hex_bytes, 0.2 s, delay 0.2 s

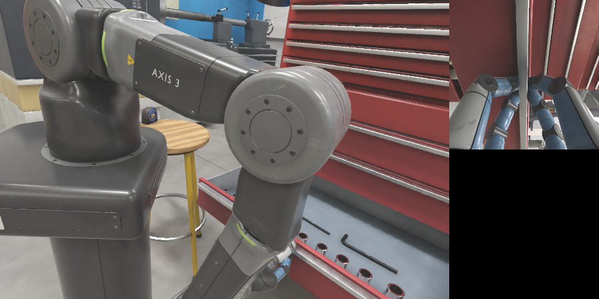R 173 423 467, 72 -1 69, 48 -71 -52, 8, tips 0 -12 145, 11 2 146, 1 12 145, -9 -1 145. Camera 1035, 3 40 92, 100 -8 0

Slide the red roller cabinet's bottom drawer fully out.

80F7FE810800800800EA98007E57FA8118007FC7FD8137FA7F18097FD
